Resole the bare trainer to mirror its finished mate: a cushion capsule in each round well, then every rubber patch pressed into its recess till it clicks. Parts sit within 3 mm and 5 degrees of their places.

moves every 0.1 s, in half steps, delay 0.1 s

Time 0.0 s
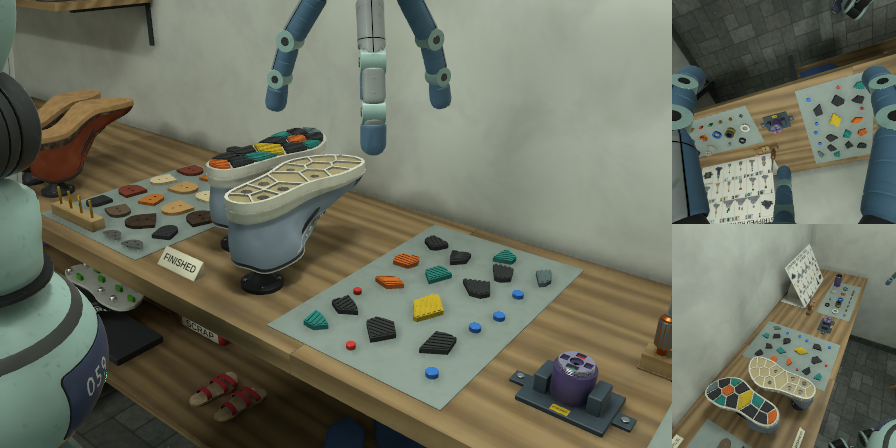C524 R506534382500600499495501600142t500418647i571541647m429541647e426457412

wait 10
R500506500
R498520499e500520500
R498536499e500540500
R496546499e502552501
R497546501500500500500e502548501
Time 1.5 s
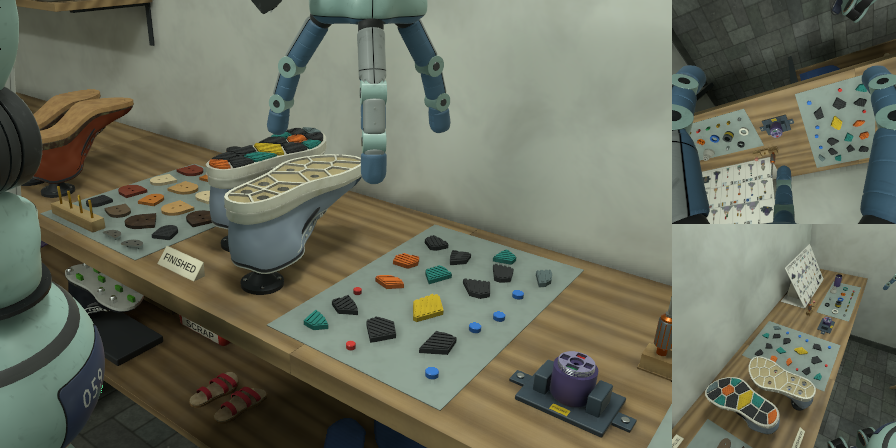C524 R506541381500600499495501600142t500418647i571541647m429541647e426464412

R502546501e502546501
R504542501e499544502
R502538501e499542502
R500536500e499540502
R502538501e499540502
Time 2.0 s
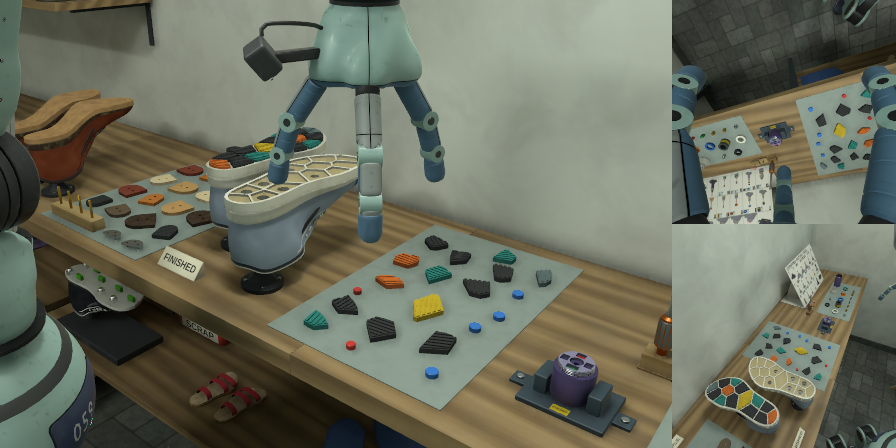C524 R506552382500600499495501600142t500418647i571541647m429541647e426474412

R502538501e499540502
R500532500e498540503
R500516500e496528502
R500504500
hold
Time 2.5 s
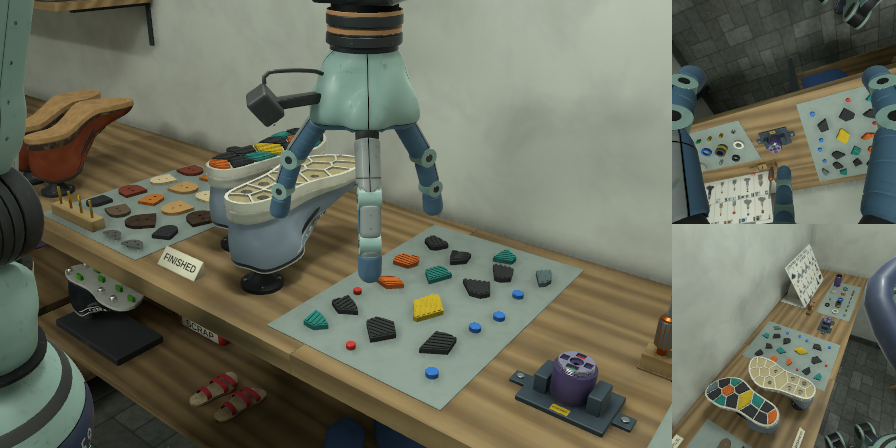C524 R506559382500600499495501600142t500418647i571541647m429541647e426484413

hold
hold
hold
B501500503
B504498511
B508496523
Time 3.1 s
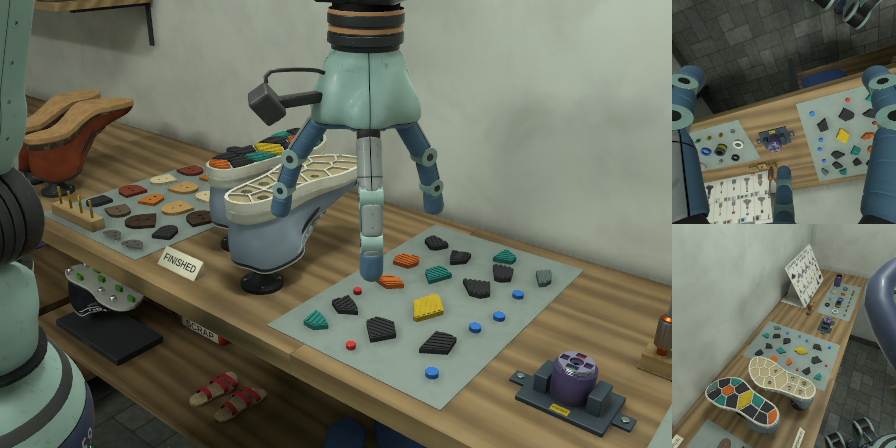C524 R507559383500600499494501600142t500418647i571541647m429541647e427484412

B512494535
B516493546
B519492556
B522491564
R501502498501500498500 B524490570
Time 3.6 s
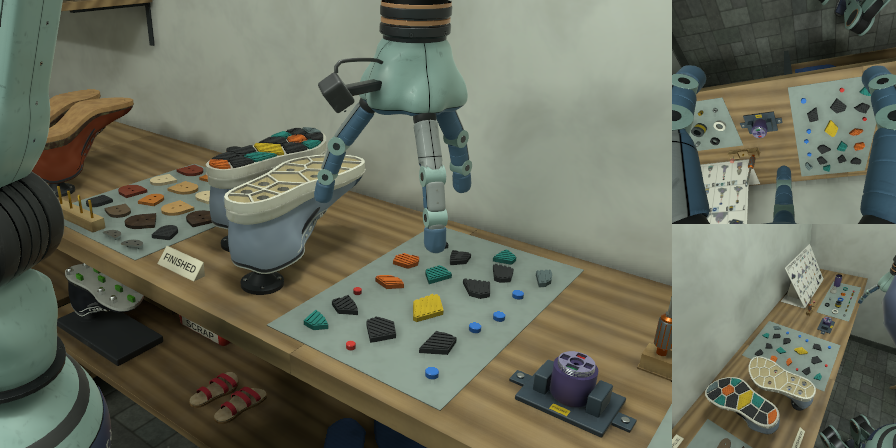C524 R519559396500600499479501598142t500418647i571541647m429541647e433484412

B526489575
R500500500500500500500 B527489577
B527489577
B526490575
B525490572
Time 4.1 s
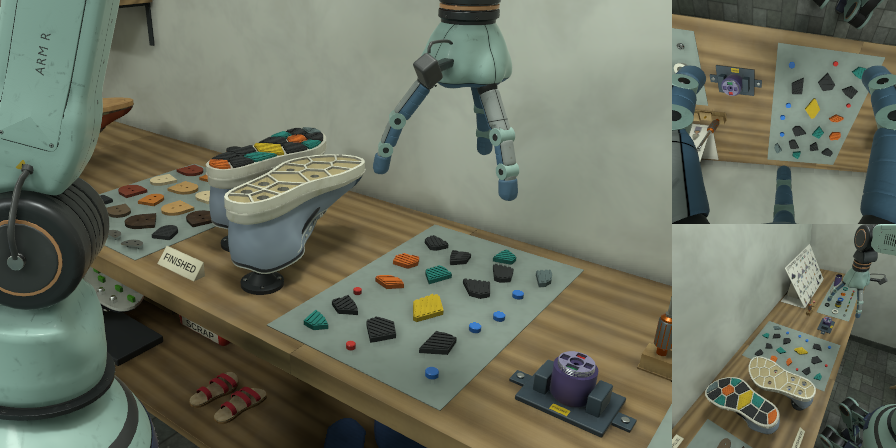C524 R535559423501600500452501588142t500418647i571541647m429541647e448484415

B523491566
B520492558
B517493549
B513494538
B509496527
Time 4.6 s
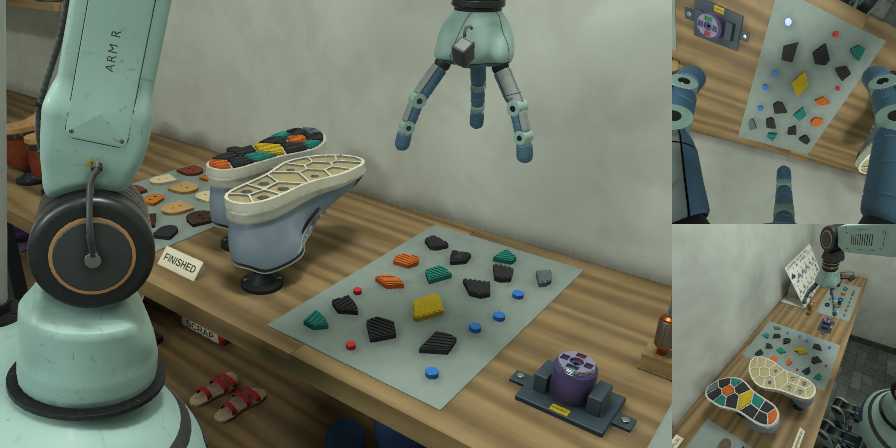C524 R542559449501600500433501574142t500418647i571541647m429541647e460484422

B505498515
hold
hold
hold
hold
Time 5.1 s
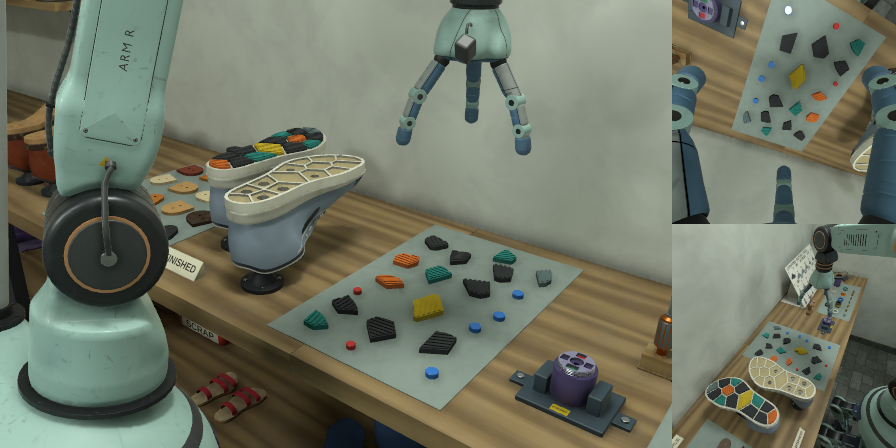C524 R542559452501600500431501572142t500418647i571541647m429541647e461484422

hold
hold
R500494500t500504500i496498500m504498500
R499490497t500512500i490494500m510494500
R495490487i490494500m510494500
R491498477t500510499i491495499m509495499
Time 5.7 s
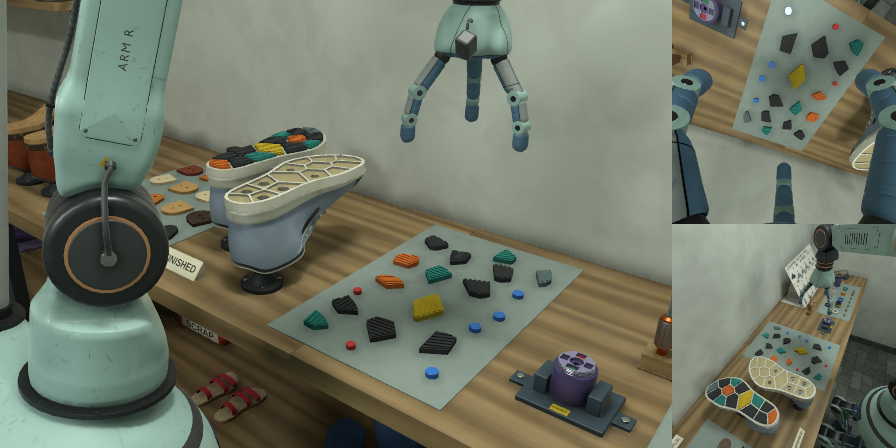C524 R542558451501600500431501572127t500428647i562536647m438536647e460484422

R489514473t500506500i491495500m509495500
R489530471t500505500i490495500m510495500
R489538473t500505500i490494500m510494500
R490542476t500507500i490494500m510494500
R493544478t500508500i490494500m510494500
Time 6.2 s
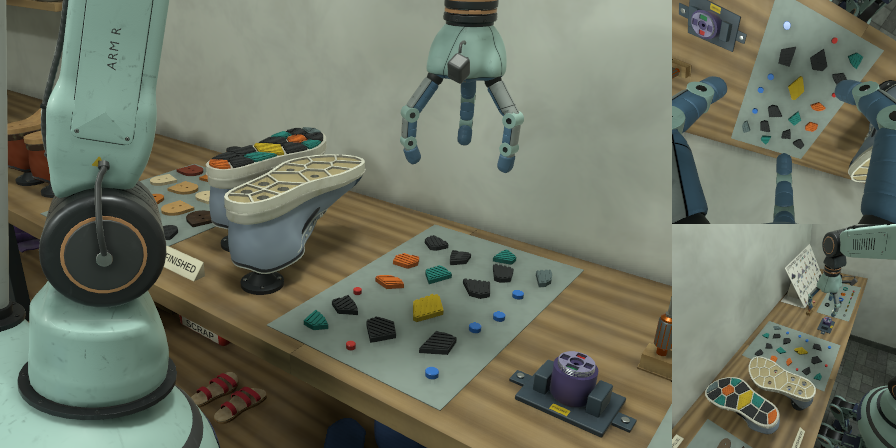C524 R539566444501600500431500572099t500438647i548528647m452528647e457483421

R493544481t500508500i490494499m510494499
R492544483t500508500i490494495m510494495
R492546483t500508500i490494491m510494491
R492544483t500509500i488493487m512493487
R494544484t500511496i490494491m510494491
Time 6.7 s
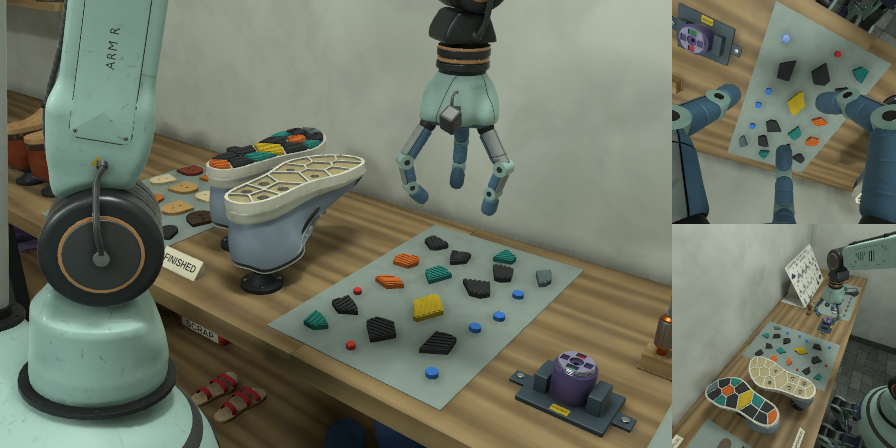C524 R537578439501600500431500572064t500451647i531518638m469518638e458483421

R494546484t500512492i490495495m510495495
R495546487t500512488i492495498m508495498
R495546487t500513490i495497499m505497499
R495546487t500510494i497498500m503498500
R495548487t500507498i498499500m502499500
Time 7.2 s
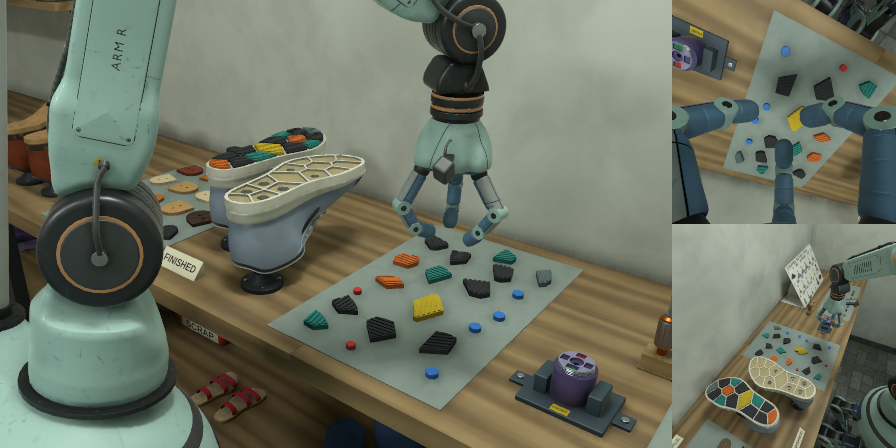C524 R536591435501600500431500572034t500471634i520512633m480512633e461484421

R496546488t500505499
R495546489t500505500
R495548489t500497500i499499499m501499499
R495548489t500502500i500500499m500500499
R497546491i500501500m500501500
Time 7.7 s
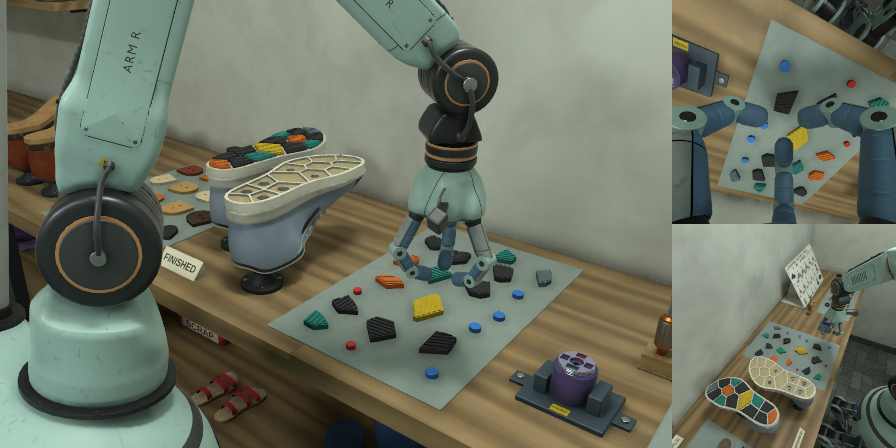C524 R534602432500600500431500572030t500474633i519511632m481511632e466485422

R497546491i500500501m500500501
R497546491
R496548492
R497548493
R497548493
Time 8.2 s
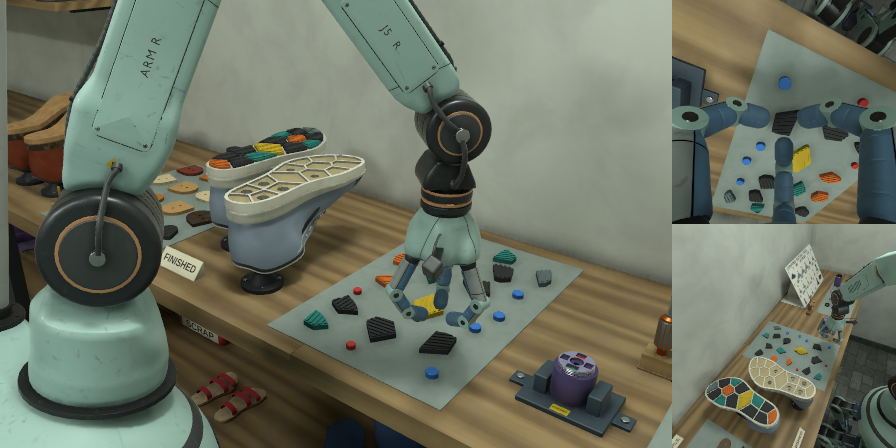C524 R533615430500600500431500572028t500478633i519511633m481511633e474488423

R497548493
R498548496
R498546496
R499540497
R500530500
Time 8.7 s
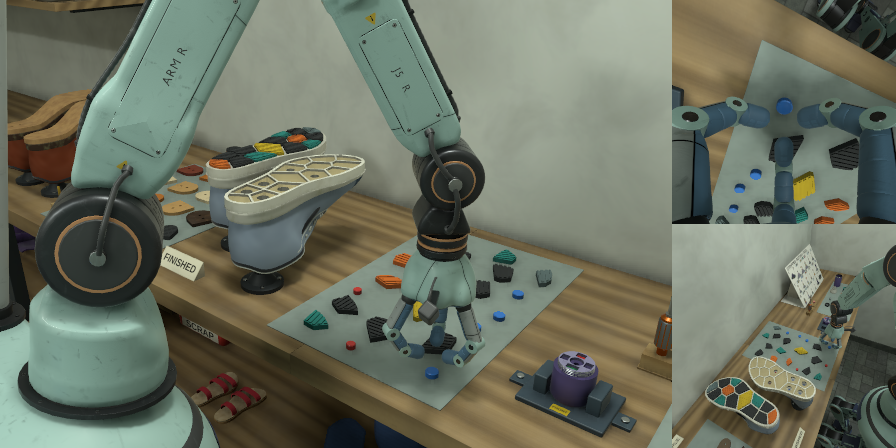C524 R533629428500600500431500572028t500478633i519511633m481511633e485494425

R500520500
R500512500
R500506500
hold
hold
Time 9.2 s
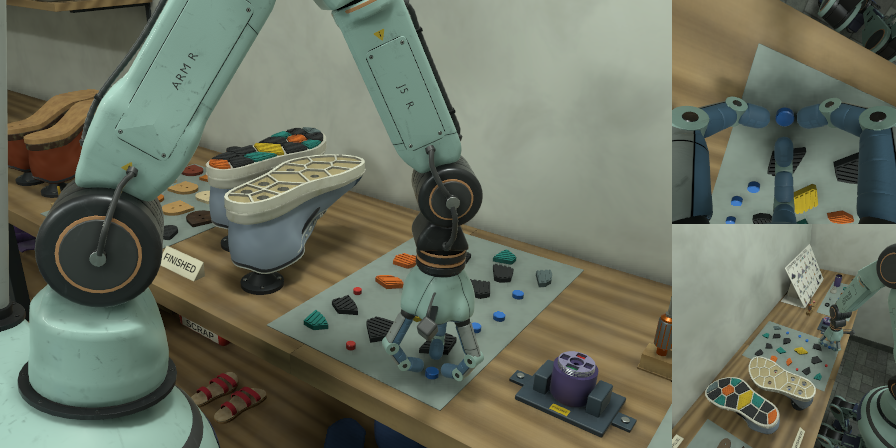C524 R533633428501600500431500572028t500478633i519511633m481511633e487495426

R500508500
R499514502
R499512502
R500508500
hold
hold
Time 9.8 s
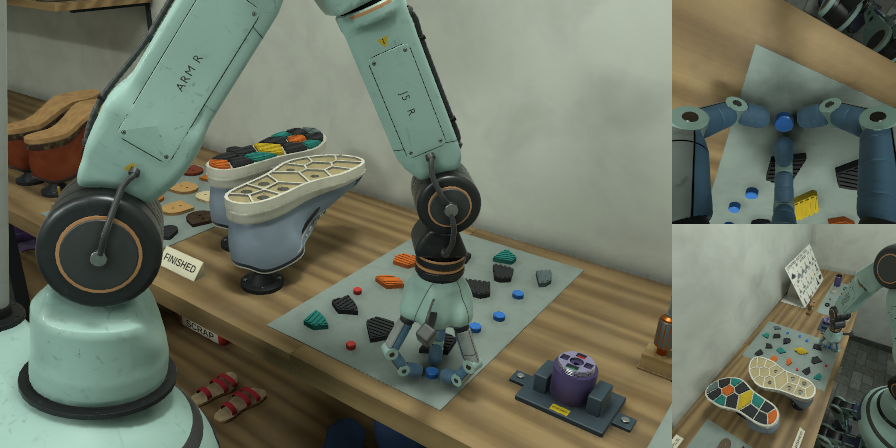C524 R533635429501600500430500572028t500478633i519511633m481511633e489497426

Rt500505500i495497500m505497500
hold
Rt500505500i495497500m505497500
Rt500504499i495497499m505497499
Rt500504500i495497500m505497500
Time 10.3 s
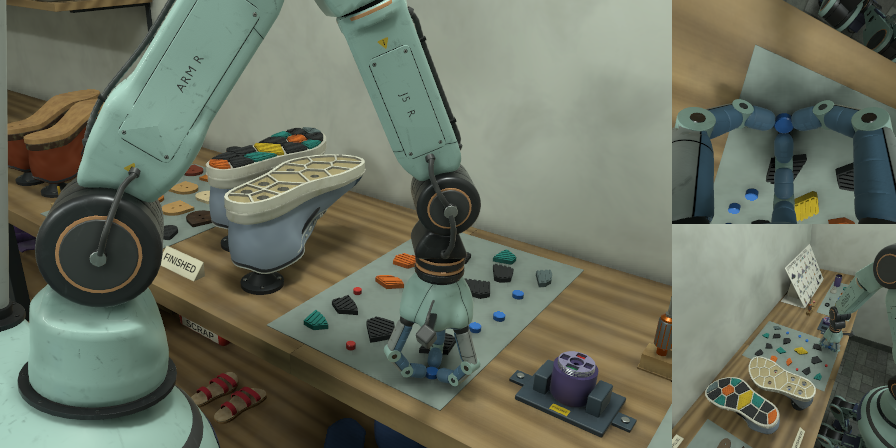C524 R533635429501600500431500572016t500483633i514508633m486508633e489497426

Rt500504500i495497500m505497500
Rt500500499i498499498m502499498
Rt500502497i496498496m504498496
R500502500i496497496
R499490502t500504498
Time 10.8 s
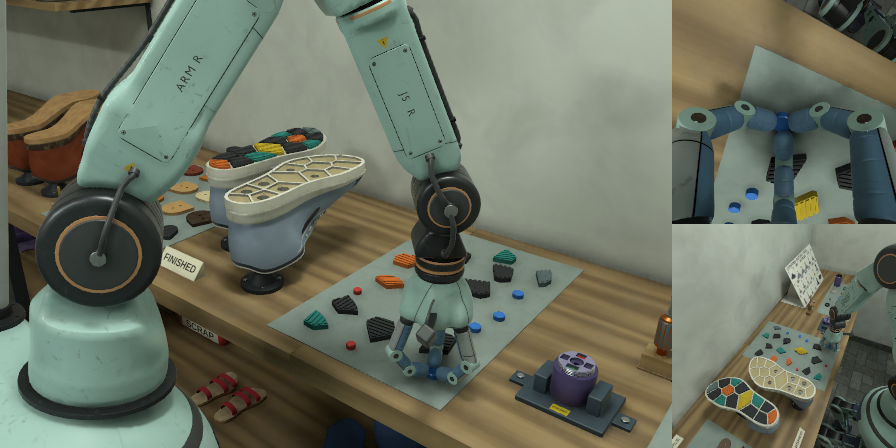C524 R533635429501600500431500572012t500484632i511507633m489506632e489497426

R498474503t500504498i495496496m505497497
R488452511t500505497i494496495m505497496
R478434521499500502500m506496496
R464426536
R451426547
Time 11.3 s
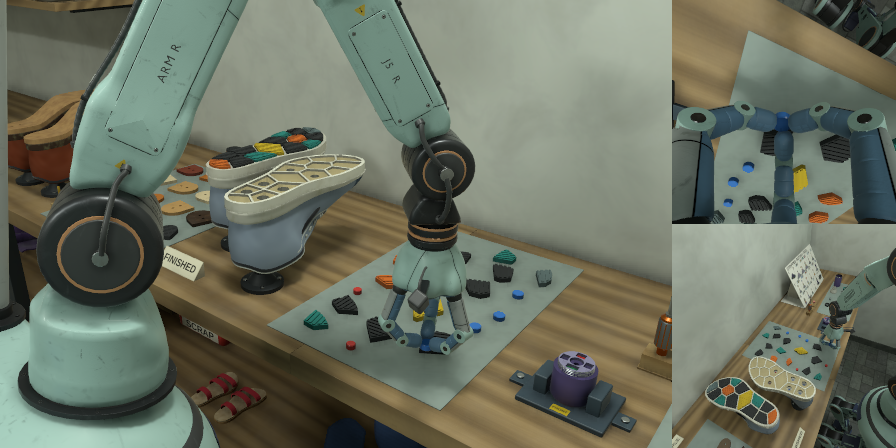C524 R528621433500600499431501572012t500484632i511507632m489506632e475489425

R444430554
R439436558
R436442563
R436446563
R434450566
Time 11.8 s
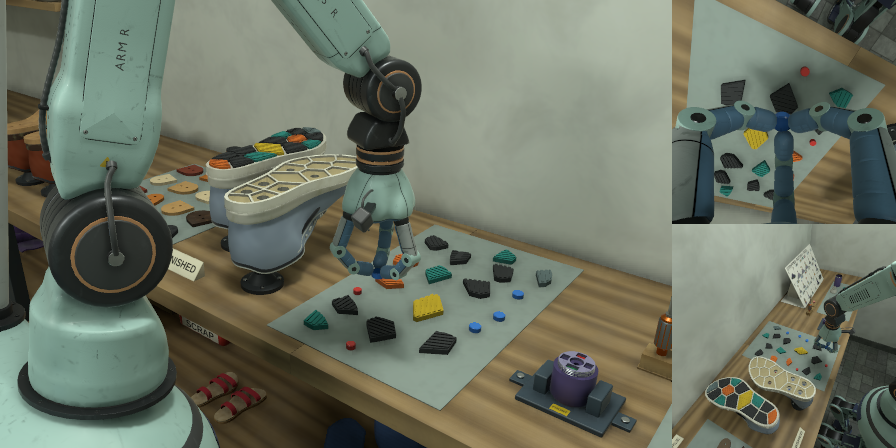C524 R513605448501600499431501572012t500484632i511507632m489506632e458483422

R432454568
R431458567
R429460570
R427466572
R429470573
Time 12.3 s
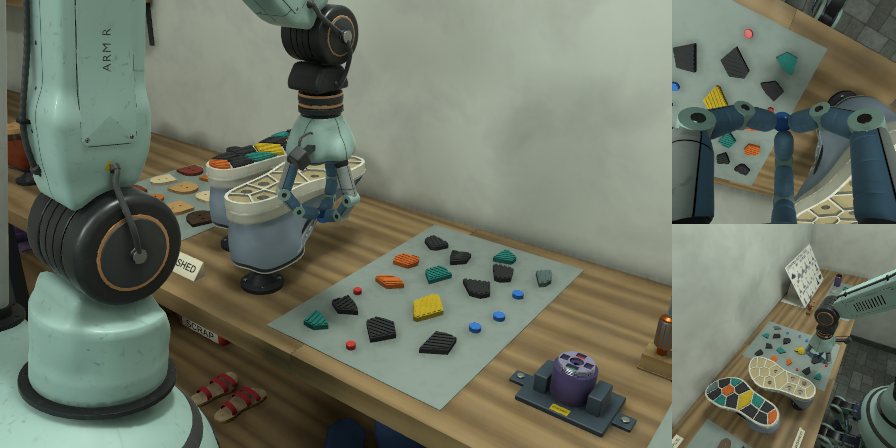C524 R493592468501600499431501572012t500484632i511507632m489506632e447481412

R428476574
R429484573
R437496561i494495496m505496496
R450506548
R469514532
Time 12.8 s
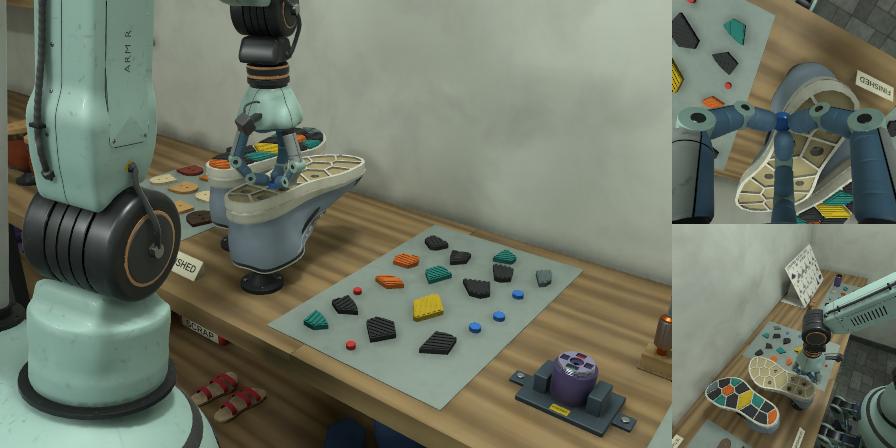C524 R477589484501600499431501572012t500484632i511507632m489506632e450481413

R486516517
hold
hold
hold
R498502503
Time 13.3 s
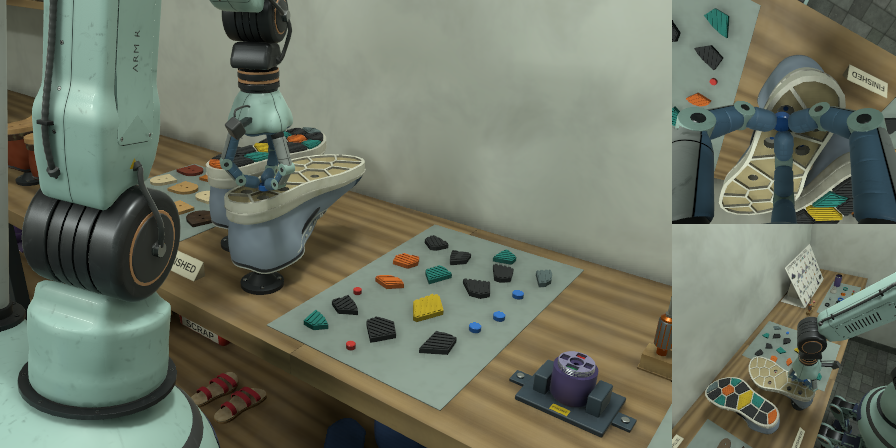C524 R474591487500600500431500572012t500484632i511507633m489506632e452482417

R494504508
R496510507
R499518502
R500518500t500506496i495494495
R500512500
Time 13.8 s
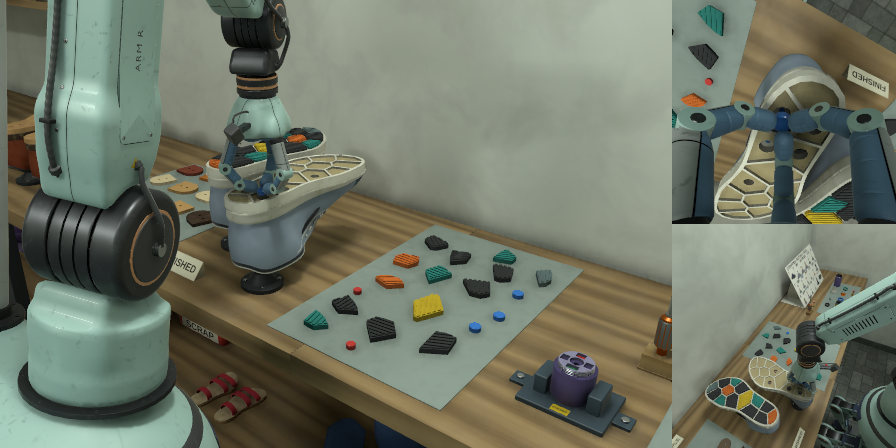C524 R473595488500600500431500572012t500484632i511506633m489506632e453482420

R500506500
R500504500
hold
R500502500
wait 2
Rt500503498i497498497m503498498
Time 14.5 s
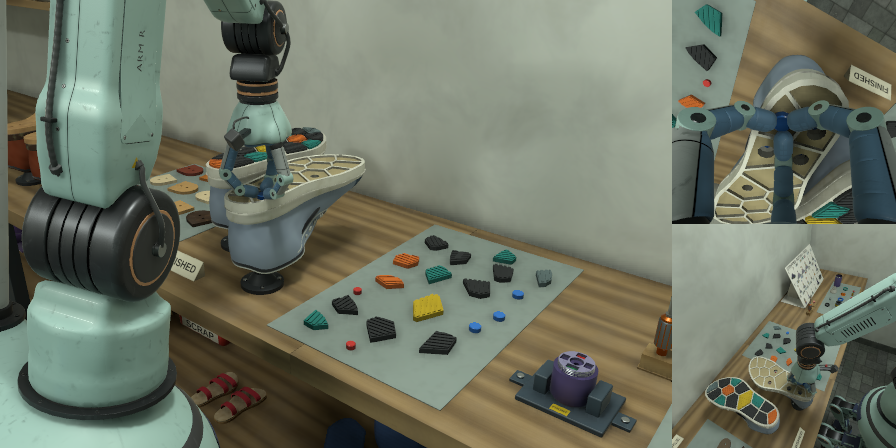C524 R473596488500600500431500572012t500484632i512505633m489506632e453482420

Rt500500501i499500500m501500500
Rt500498500i502501500m498501500
Rt500495500i504502500m496502500
hold
hold
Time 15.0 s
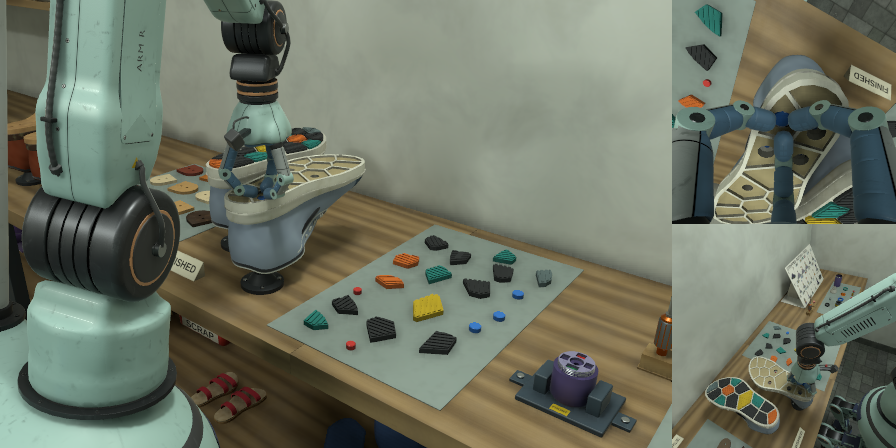C524 R473596488500600500431500572017t500481632i514506632m486507632e453482420

hold
hold
R500496500
R500490500i501501501
R504484498t500499500i504503500m496503500
R511482495500496500500i503503500
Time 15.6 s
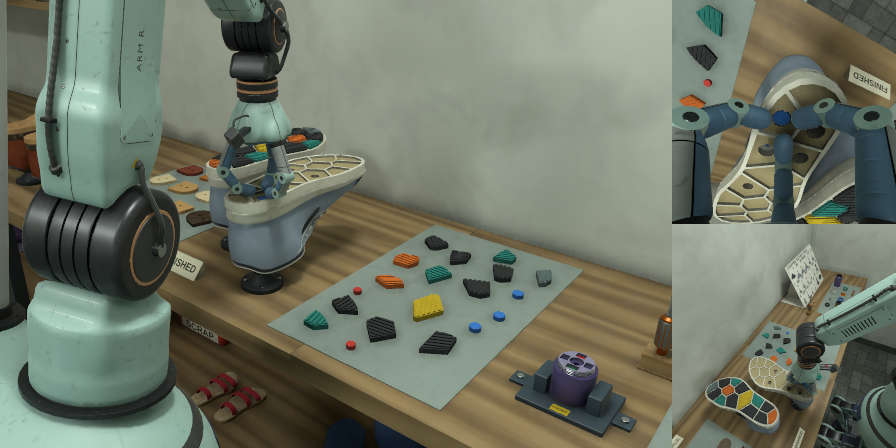C524 R473595488500600500431500572021t500479632i516507632m485508632e453482420

R528484490500492500500
R552488480500488500500
R573498470500486500500i500501500
R590510464500484500500
R595518463500484500500
